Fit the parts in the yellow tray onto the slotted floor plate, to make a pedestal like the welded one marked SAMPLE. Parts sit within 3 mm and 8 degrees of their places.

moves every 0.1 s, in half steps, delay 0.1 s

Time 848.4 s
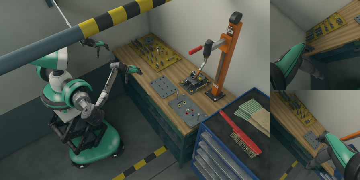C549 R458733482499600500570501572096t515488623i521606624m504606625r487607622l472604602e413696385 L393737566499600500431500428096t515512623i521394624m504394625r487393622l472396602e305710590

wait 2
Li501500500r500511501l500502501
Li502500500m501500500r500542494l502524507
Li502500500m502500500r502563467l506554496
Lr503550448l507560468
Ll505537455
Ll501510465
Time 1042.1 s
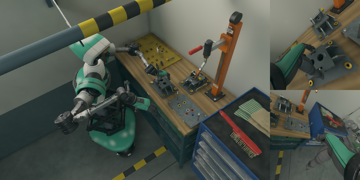C549 R480733410499600500600501499096t515488623i521606624m504606625r487607622l472604602e379697375 L514783512498600502413499451096t515511623i524395624m506395626r490460566l479461560e458743577

L499460549500502500500t500487501i500513501m500508500
L499472585t500485501i500514501m500511500
L499484603498502499500t500488500i500512500m500511500e459486587
L499492607498504499500t500488500i500512500m500511500e451486590
L498496609500504500500t500486500i500511500m500512500e445486584
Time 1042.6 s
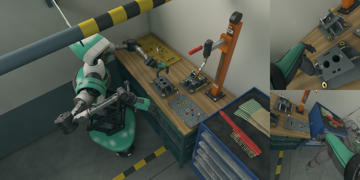C549 R480733410499600500600501500096t515488623i521606624m504606625r487607622l472604602e379697375 L513775531499600501412499452069t515494624i523413626m506408626r490460566l479461560e450739595

L498496609t500488500i500511500m500512500e440486577
L500494608500504500500t500497500i500505500m500512500e436482571
L499496607t500498500i500504500m500505500
L498496609500502500500t500502500i500501500m500501500
L498494609500502500500t500494499i500504499m500502499r500500499l500500499
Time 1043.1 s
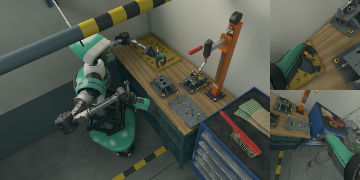C549 R480733410499600500600501499096t515488623i521606624m504606625r487607622l472604602e379697375 L513775560499600501411499455044t515483625i523425626m506423626r490460566l479461560e433735614

L498494609500504500500t500498500i500501500m500503500r500500501l501500500
L498496609t500496500i500502500m500503500r500499500
L500496608501502498500t500501500i500499500m500501500r500500501
L500494608499504497500
L498494609
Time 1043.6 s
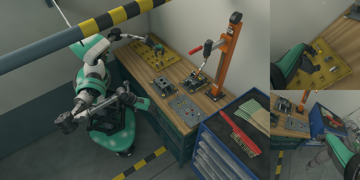C549 R480733410499600500600501499096t515488623i521606624m504606625r487607622l472604602e379697375 L512774590499600501409499458039t515480624i523426625m506426625r490460566l479461560e415729623

L498494609500502500500
L499496603500502500500
L498498591500502500500
L497504562
L499510533
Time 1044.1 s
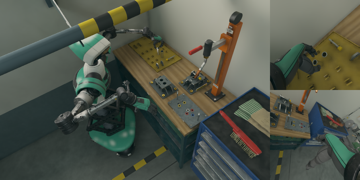C549 R480733410499600500600501499096t515488623i521606624m504606625r487607622l472604602e379697375 L512773616499600500408499460040t515481624i523426625m506426625r490460566l479461560e406725626

L499508515501500498500
L500504504
hold
L500500500
hold
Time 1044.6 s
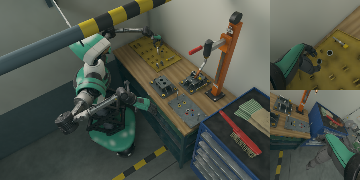C549 R480733410499600500600501499096t515488623i521606624m504606625r487607622l472604602e379697375 L512774620499600500408499460040t515481624i523426625m506426625r490460566l479461560e406725626

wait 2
L499514502
L499528502499500502500
L499532502
L499526502t500498500i500502500m500503500
L499518502t500495500i500504500m500505500
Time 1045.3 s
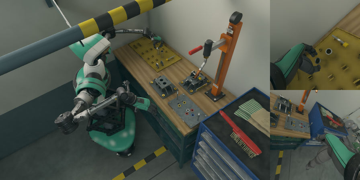C549 R480733410499600500600501499096t515488623i521606624m504606625r487607622l472604602e379697375 L512780620498600500408498460040t515481624i523426625m506426625r490460566l479461560e406726626

L498514499
Lt500496500i500504500m500505500
Lt500497500i500504500m500505500
Lt500497500i500504500m500505500
Lt499496500i500504500m500505500
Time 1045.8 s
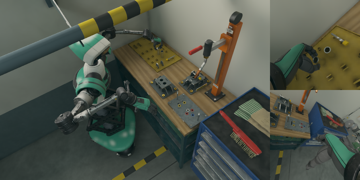C549 R480733410499600500600501499096t515488623i521606624m504606625r487607622l472604602e379697375 L511782620499600500408499460027t516475624i523432625m506434625r490460566l479461560e406726626

Lt499496500i500504500m500505500
Lt500501500i500504500m500500499
Li500504500m500499499
Lt500494499i500501500m500504499
Lt501485497i499503499m500507498r500500497l500500498
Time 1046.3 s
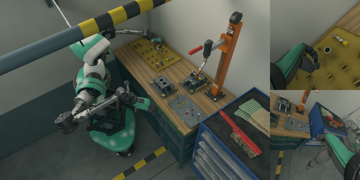C549 R480733410499600500600501499096t515488623i521606624m504606625r487607622l472604602e379697375 L511782620499600500408499460024t515475624i524437625m506435625r490460566l479461560e406726626

Lt501486497l500500497
Lt501485496i499506498m500508497r500500497
L500496500t501486496r500500497l501500497
L500490500m499509497r500500497
L500478500r500500497l501499498
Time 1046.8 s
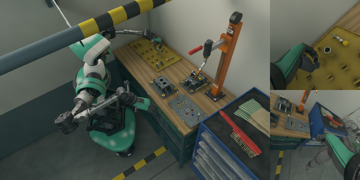C549 R480733410499600500600501499096t515488623i521606624m504606625r487607622l472604602e379697375 L511782620498600500408498460020t516472624i524436625m507436625r490460562l479461556e406726626

L500466500r500500497l500500498
L500446500t500485496i499506498l500500498
L499428497t500483495i499507498m500510496r500499497l500500498
L500412491t500481494i499508497m500511495
L499408477502502501500l500499499e512486499
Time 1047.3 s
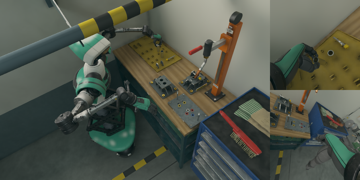C549 R480733410499600500600501499096t515488623i521606624m504606625r487607622l472604602e379697375 L511769620499600500408499460020t515471624i524437625m506437626r490460558l479461552e406724626

L497432445503506499500r499499499
L498462416504508497500t501481494l500499499
L498490400504508497500
L499498394504508497500r500498499l500499499
L497504393504508497500
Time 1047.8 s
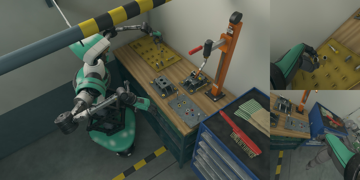C549 R480733410499600500600501499096t515488623i521606624m504606625r487607622l472604602e379697375 L511757600501600503406502465019t515471624i524437625m506437625r490459557l478459551e412724624

L496504394505508498500
L496504394504508500500
L497504393503510499500
L497504393504510497500e558514471
L496504394504508497500e560512466
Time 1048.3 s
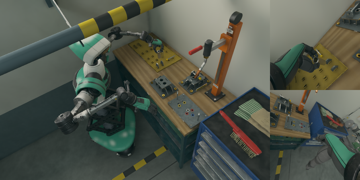C549 R480733410499600500600501499096t515488623i521606624m504606625r487607622l472604602e379697375 L511758572503600507404505473019t515471624i524437625m506437625r490457556l478459551e426729618

L496504394504508497500e564514459
L495504392504510497500e566516451
L497504393504508497500e567514445
L496504394504508497500e565510439
L496504394504508497500e562510433
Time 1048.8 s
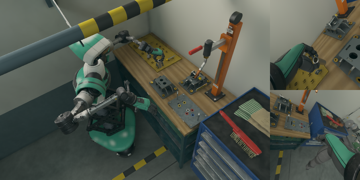C549 R480733410499600500600501499096t515488623i521606624m504606625r487607622l472604602e379697375 L510760543507599510402508481019t515471624i524437625m506437625r490457556l478459551e444732605

L496502394504508497500e557508428
L496502399504508497500e551504427
L495506410504508497500e542504432
L496514442
L499518475501502498500
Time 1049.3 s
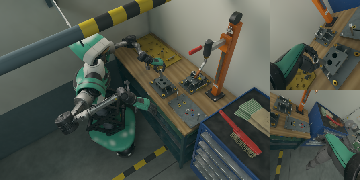C549 R480733410499600500600501499096t515488623i521606624m504606625r487607622l472604602e379697375 L509761517509599513401511488019t515471624i524437625m506437625r490457556l478459551e456734587

L498516495500502500500
L498508499
hold
Lt500481494m500512495
hold
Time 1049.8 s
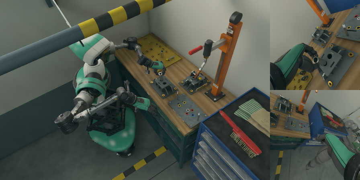C549 R480733410499600500600501499096t515488623i521606624m504606625r487607622l472604602e378697375 L509764515510599513401511489019t515471624i524437625m506437625r490457556l478459551e456735586

hold
hold
L498500499503500499500
L497504496507498499500
L497506496509498500500
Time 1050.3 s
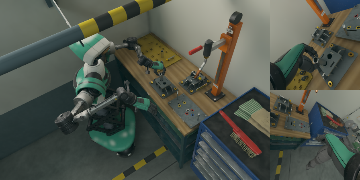C549 R480733410499600500600501499096t515488623i521606624m504606625r487607622l472604602e378697375 L509765515510598516401512489020t515471624i524437625m506437625r490457556l478459551e457735585

L500506500
L500506500
L498506499
L496502498
L496502495
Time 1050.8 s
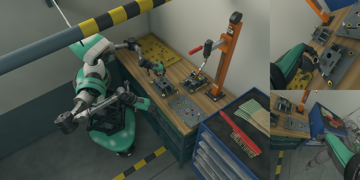C549 R480733410499600500600501499096t515488623i521606624m504606625r487607622l472604602e379697375 L509767515509598518401512489019t515471624i524437625m506437625r490457556l478459551e457736584

L495502493
L496500495497500501500
L499498502495500504500
L503500506492500507500
L507500508489500508500
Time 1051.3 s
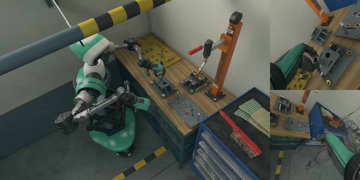C549 R480733410499600500600501499096t515488623i521606624m504606625r487607622l472604602e379697375 L509767514507599515401509489020t515472624i524437625m506437625r490457556l478459551e457737585

L506502510489500508500
L506502510489500508500
L506502510491500509500
L506502510492500507500
L505500507494500503500
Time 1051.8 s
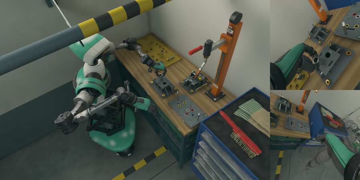C549 R480733410499600500600501499096t515488623i521606624m504606625r487607622l472604602e378697375 L510769516500600506401500488020t515472624i524437625m506437625r490457556l478459551e455738588

hold
hold
hold
L499508502
L499518502
L499524502t500481494i499506498m500512494
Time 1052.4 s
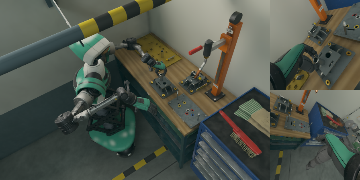C549 R480733410499600500600501499096t515488623i521606624m504606625r487607622l472604602e379697375 L511770517499600504401500488020t515472624i524437625m506437625r490457556l478459551e454739589

L500526500e496504503
L500530500
L500530500
L498526499
L500520500
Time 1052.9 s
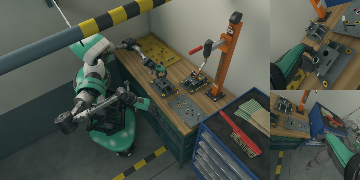C549 R480733410499600500600501499096t515488623i521606624m504606625r487607622l472604602e379697375 L511778517499600504401499488020t515472624i524437625m507437625r490457556l478459551e453742590

L499514502
L499510502
L498506499
hold
hold
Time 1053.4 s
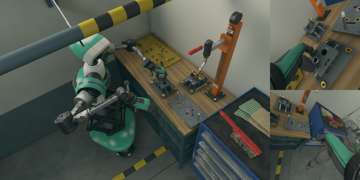C549 R480733410499600500600501499096t515488623i521606624m504606625r487607622l472604602e378697375 L511781517499600504401500488020t515471624i524437624m507437625r490457556l478459551e452743590

L500502500
L500498500
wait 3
L500500500t501484495i499505499m499511495
Lt500493498i499502499m499505498
Lt500501500i500499500m500499500
Lt500501500i500499500
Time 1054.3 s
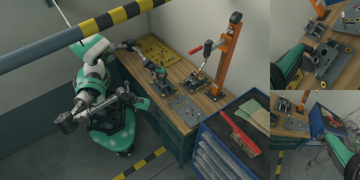C549 R480733410499600500600501499096t515488623i521606624m504606625r487607622l472604602e378697375 L511781517499600504401500488021t515472624i524437624m507436625r490457556l478459551e452743590

Lt500501500i500498500m501498500
Lt500502500i500498500m500498500
Lt500504500i500495500m500495500
Lt500504500i500495501m500494500r500501502l501502503
Lm499496500r500502506l500502505
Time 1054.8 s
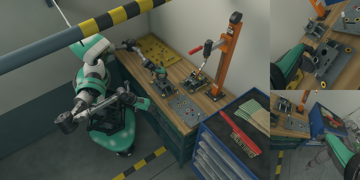C549 R480733410499600500600501499096t515488623i521606624m504606625r487607622l472604602e379697375 L511781517499600504401500488030t514476624i524432625m507431625r490457556l478459551e452743590

Lr500501504l500501504
Li500499500r500503504l500501505
L500484504t501503500i500496500m500497500r500502504
L499464511l501500503
L504464540500498500500m500498500
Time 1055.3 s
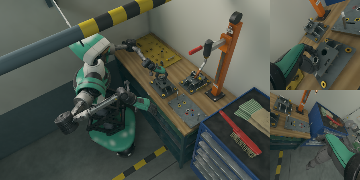C549 R480733410499600500600501499096t515488623i521606624m504606625r487607622l472604602e379697375 L511779518499600504401500488037t515479624i524427626m506427625r490461563l478461558e452741590

L508480576500496500500t500501500r500499501l501500501
L509492597498494499500r500499501l500500501
L508494601498494499500r500499501e450484566
L510496602e448480561
L511496600499496502500r500500501e447482554
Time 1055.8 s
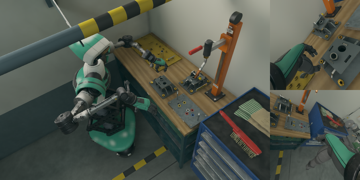C549 R480733410499600500600501500096t515488623i521606624m504606625r487607622l472604602e379697375 L513774539500600503401500484040t515481624i524425626m506426625r490460565l479461560e441738606

L511496600497494501500e446482548
L510496602498494499500
L510498602500494500500
L510496602500494500500
L510496602498494499500
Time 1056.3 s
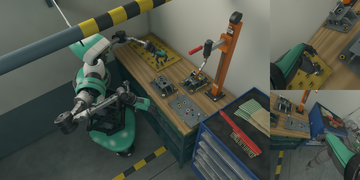C549 R480733410499600500600501499096t515488623i521606624m504606625r487607622l472604602e378697375 L516774567499600502402499479040t515481624i524425626m506426625r490460566l478461560e426733617

L509496599498496499500
L508496601498496499500
L510496602498494499500
L510498598500494500500
L509498588500494500500
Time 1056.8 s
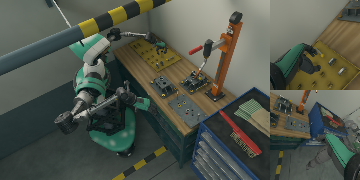C549 R480733410499600500600501499096t515488623i521606624m504606625r487607622l472604602e378697375 L518773594499600500403499475040t515481624i524425626m506426625r490460566l478461560e416729622

L505502564
L502508535
L502510514
L501506507
hold
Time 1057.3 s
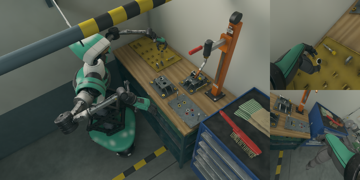C549 R480733410499600500600501499096t515488623i521606624m504606625r487607622l472604602e378697375 L519774606499600500404499473040t515481624i524425626m506426625r490460566l478461560e415729623

hold
hold
L500500500
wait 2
L500514500
L498528499500498500500
L498530499
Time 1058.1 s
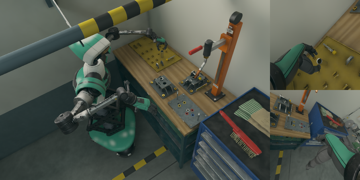C549 R480733410499600500600501499096t515488623i521606624m504606625r487607622l472604602e378697375 L519777607499600500404499473040t515481624i524425626m506426625r490460566l478461560e414730623

L500526500t500497500i500504500m500503500
L500518500t500495500i500506500m500505500
L500514500i500506500m500505500e499492502
Lt500496500i500506500m500505500e499492502
Lt500496500i500506500m500505500
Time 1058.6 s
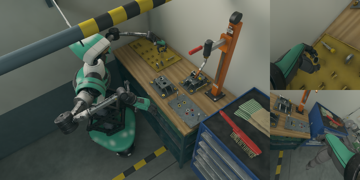C549 R480733410499600500600501499096t515488623i521606624m504606625r487607622l472604602e379697375 L519782607499600500404499472030t515476624i524432626m506431625r490460566l478461560e415729623

Li500506500m500505500
Lt500496500i500506500m500505500
Lt500501500i499501500m500505500
Lt500496499i499503499m500501499
Lt501488497i499506498m500504498r500499498l500500498
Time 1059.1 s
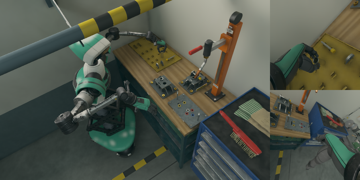C549 R480733410499600500600501499096t515488623i521606624m504606625r487607622l472604602e378697375 L519782607499600500404499472023t515475625i524437626m506437626r490460566l478461560e415729623

Lt501484496i499508498m500505498r500500497l501500497
Lm500505498r500500497
Lt501486496i498509497m500507497r500500497l501499497
Lt501485496r500500497
L500494500r500500497l500500498
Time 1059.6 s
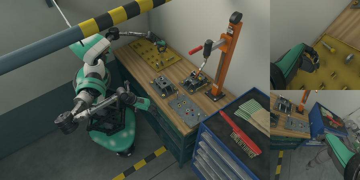C549 R480733410499600500600501499096t515488623i521606624m504606625r487607622l472604602e379697375 L519782607499600500404499472020t515472624i524438626m506437625r490460562l479460556e415729623

L500488500r500500497l500500498
L500478500
L498468499r500499497l500499498
L498446495t502484495i499509497m499507497l500499498
L499432484t502482495i499510497m499508497
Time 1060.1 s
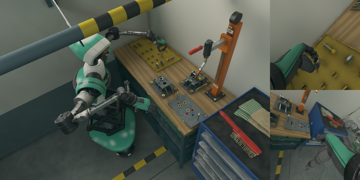C549 R480733410499600500600501499096t515488623i521606624m504606625r487607622l472604602e379697375 L519777607499600500404499472020t515472624i524438626m506437625r490459558l479460553e414728623

L497438449501502498500t502480494i498511497m500509497r499499499l500499499
L495458414504504497500l500499499
L496472394506506497500i498511496r500499499
L494480389505506498500
L494482389504506497500
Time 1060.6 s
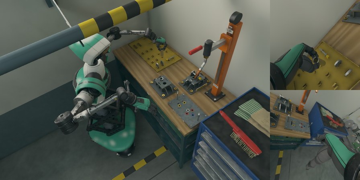C549 R480733410499600500600501499096t515488623i521606624m504606625r487607622l472604602e379697375 L519765587501600503403502475019t515472624i524438626m507437625r490458556l478458551e422729621

L493482391504504497500
L492482390504504497500e556508466
L493482388504506497500e561504460
L494482389504506497500e565502453
L493484391505506498500
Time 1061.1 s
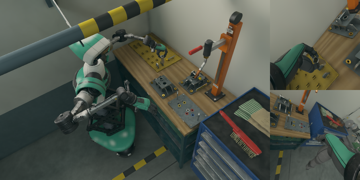C549 R480733410499600500600501499096t515488623i521606624m504606625r487607622l472604602e379697375 L517760558505600507402506480019t515472624i525438625m507437625r490458556l478458551e437732611

L493480391505506498500
L492482390504506497500t503480494m499509496r499499500
L492482390504504497500
L493482391504504497500
L493484391504506497500e549488417
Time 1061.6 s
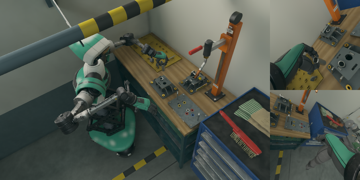C549 R480733410499600500600501499096t515488623i521606624m504606625r487607622l472604602e379697375 L516756528507599511402509485019t515472624i525438625m506437625r490457556l478458551e454732591

L492488394505506496500e542484418
L493516413505504496500
L495544436
L499548468500502500500
L499538493
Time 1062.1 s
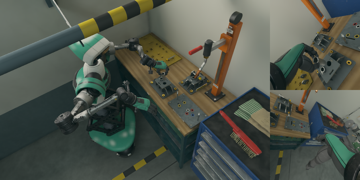C549 R480733410499600500600501499096t515488623i521606624m504606625r487607622l472604602e379697375 L514760505510599514401511488019t515472624i525438625m506437625r490457556l478458551e461733575

L499522502
L497510501
L498502499
L500500500
hold
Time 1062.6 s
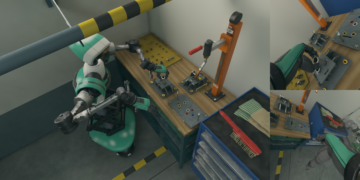C549 R480733410499600500600501499096t515488623i521606624m504606625r487607622l472604602e378697375 L514765505510599514401511489019t515472624i525438625m506437625r490457556l478458551e460735576

hold
hold
L500498500503500499500
L502502501505498498500
L502504501
L502504501
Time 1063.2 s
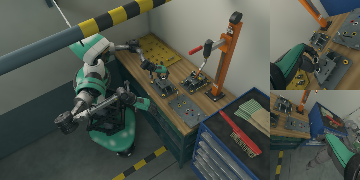C549 R480733410499600500600501499096t515488623i521606624m504606625r487607622l472604602e378697375 L515766505510598516401512488019t515472624i525438625m506437625r490457556l478458551e461735575

L500504500
L498504499
L496502498
L496500495
L494500495
